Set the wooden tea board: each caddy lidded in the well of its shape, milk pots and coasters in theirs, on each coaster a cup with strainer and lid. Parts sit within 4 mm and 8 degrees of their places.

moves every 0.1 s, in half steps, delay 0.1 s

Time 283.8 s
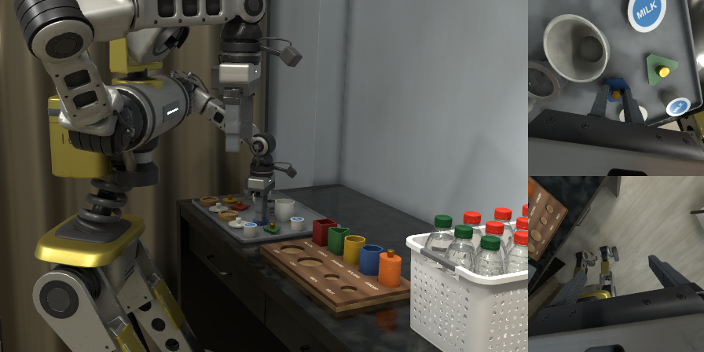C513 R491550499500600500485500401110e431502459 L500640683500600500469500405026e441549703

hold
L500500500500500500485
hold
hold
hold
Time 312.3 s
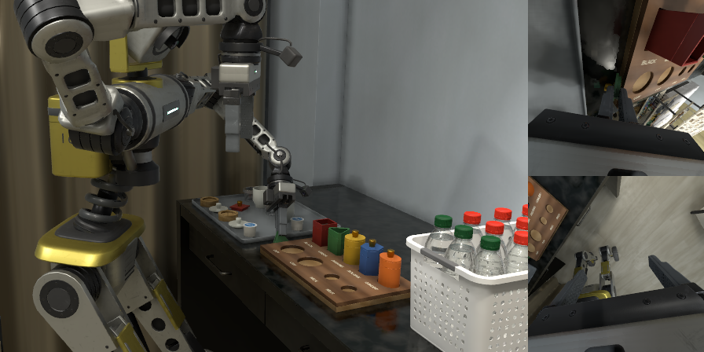C513 R491550499500600500485500401110e431502459 L513638640502581441529443423010e462550702

L502454501
L509448505507502500500
L521456509517504501500
L535476517527506501500
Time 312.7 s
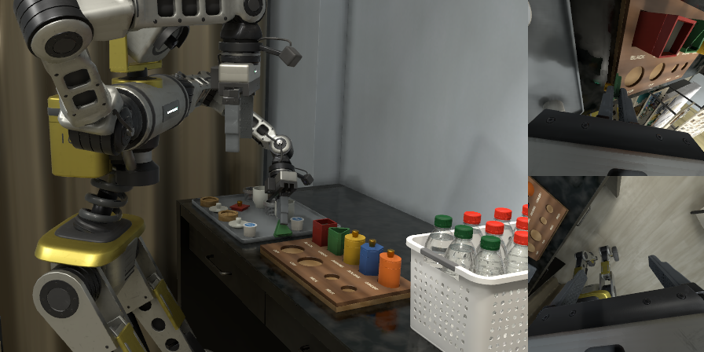C513 R490550499500600500485500401110e431502459 L516628641502584446528448419010e459549702

L541494522533508500500
L544504524536510500500
L544504524538510499500e558498484
L546502523538510499500e560494481
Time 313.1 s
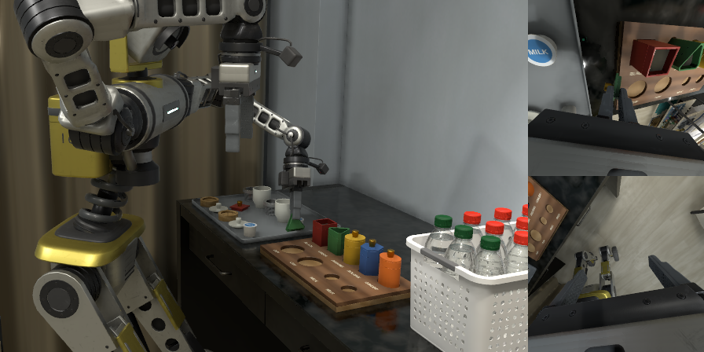C513 R491550499500600500485500401110e431502459 L525628646498595470522471407010e469549700

L546502523536508500500e561492476
L544502524536508500500e555496474
L544502524538510499500
L544502524537510501500
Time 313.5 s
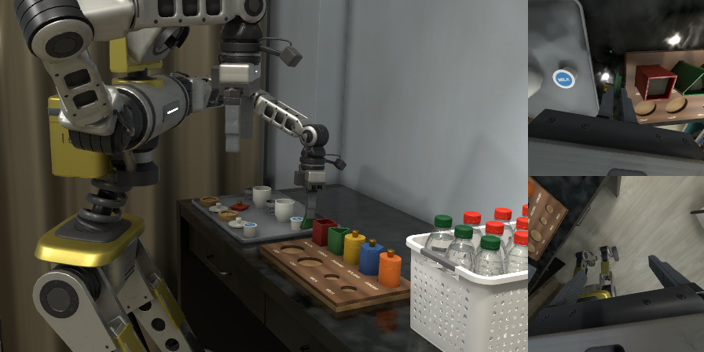C513 R491550499500600500485500401110e431502459 L535628651497600497516498401010e482548694

L546500523536508500500
L546498523536508500500
L546498523537510498500
L546498523538510499500
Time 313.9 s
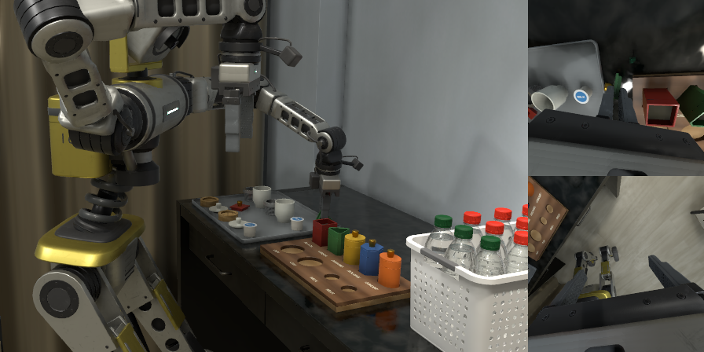C513 R491550499500600500485500401110e431502459 L545628656498597524509524403010e494548686

L546496523537510501500
L546496523536510500500
L546496525536510500500
L547496524537508498500
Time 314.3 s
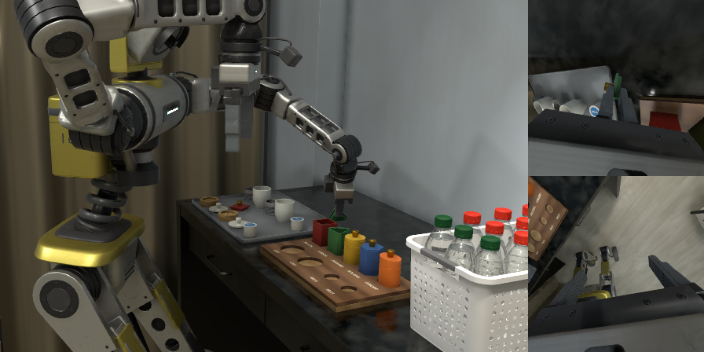C513 R491550499500600500485500401110e431502459 L555627662500587550502550413010e504549675

L547494521537508498500
L547494521537510501500e535506441
L547492521537510501500
L547492521537510498500
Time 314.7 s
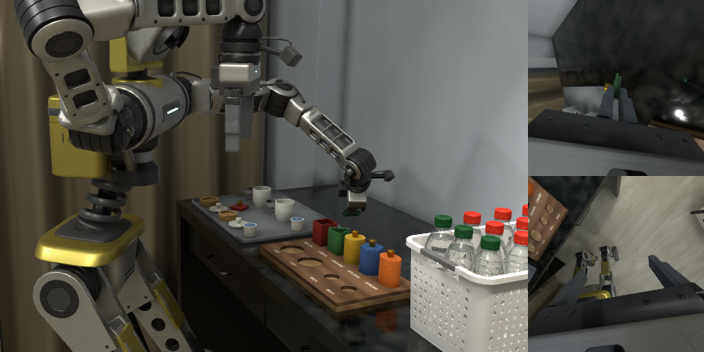C513 R491550499500600500485500401110e431502459 L565626667504570572497572430010e512551662

L544500519534510498500
L527528511521506499500
L508558503
L499558502
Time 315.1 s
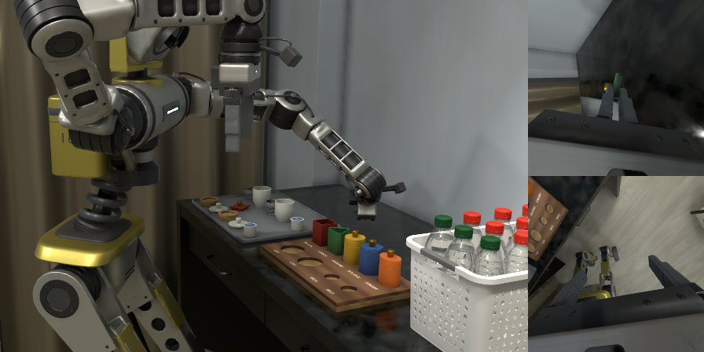C513 R491550499500600500485500401110e431502459 L571631669508557582495582444010e515559652

L500540500
L500520497
hold
L500500500
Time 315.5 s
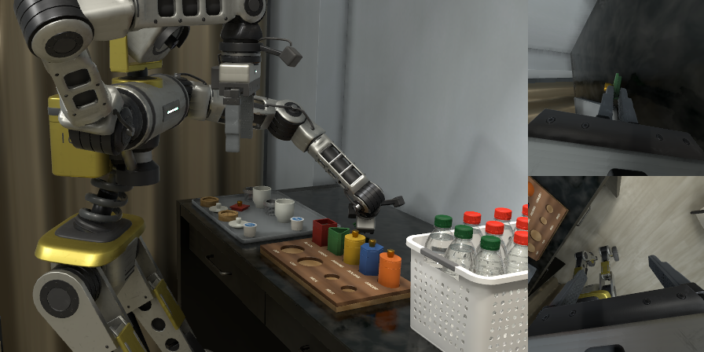C513 R491550499500600500485500401110e431502459 L571637669508557582495582443010e515562650

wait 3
L500502500
L500506500
L500510500
L500510500
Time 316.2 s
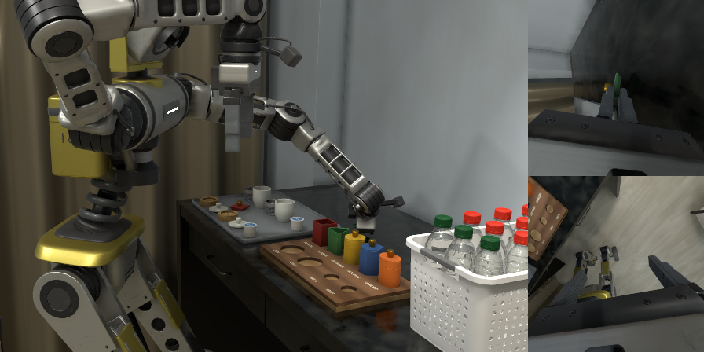C513 R491550499500600500485500401110e431502459 L571638669508557582495582443010e515563650

L500510500
L500508497500500500510
L501504498500500500507
L500498497
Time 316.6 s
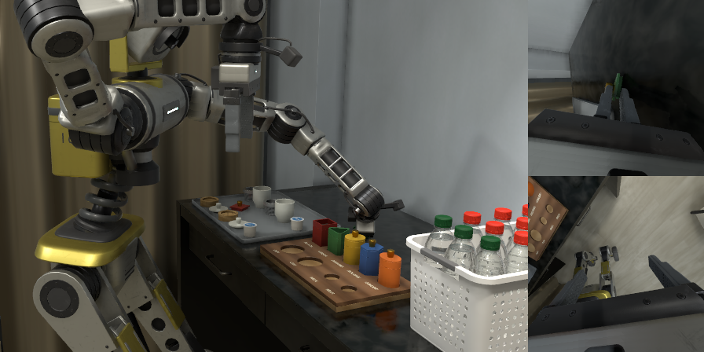C513 R491550499500600500485500401110e431502459 L571640669508557582495582443020e515564649

L497490488
L498478473
L497464458
L495454451
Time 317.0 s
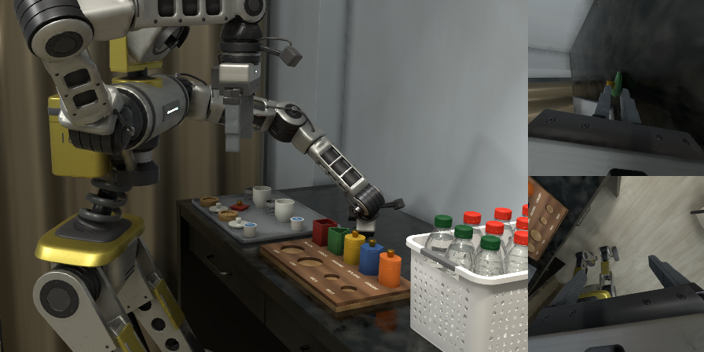C513 R491550499500600500485500401110e431502459 L570636665508557582495582443017e516561648

L496452466494500501500
L498458486488500503500
L501472506478498503500
L501488516469500504500
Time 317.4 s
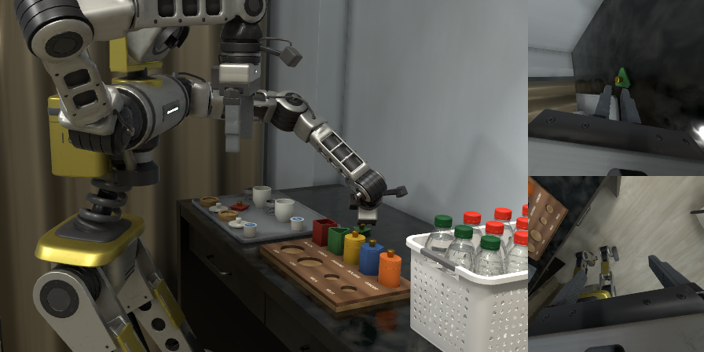C513 R491550499500600500485500401110e431502459 L570626659507565576494576436017e515554653

L500496520466500504500
L501496518466500504500
L502496517465500503500
L504494518465500503500
